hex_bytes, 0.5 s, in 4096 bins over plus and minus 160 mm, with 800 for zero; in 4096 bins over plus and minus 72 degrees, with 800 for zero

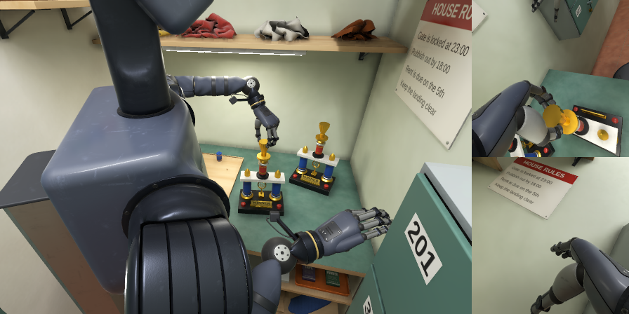R 292 464 379, 81 54 22, 52 -84 14, 96, tips 15 -12 123, 21 106 124, 4 106 125, -13 107 122, -28 104 102. L 107 479 831, 0 100 0, -64 0 77, 38, tips 16 -20 125, 24 -73 126, 6 -73 125, -10 -42 57, -22 -41 52. Base. Camera 1602, -1 55 83, 100 1 0

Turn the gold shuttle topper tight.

8008008008008008000008008008008008008008008008008008008008008008008017F77FE8007FEA8FC177F485A80D8097E27FC8017E28057F87FC8038017FA80B800800800
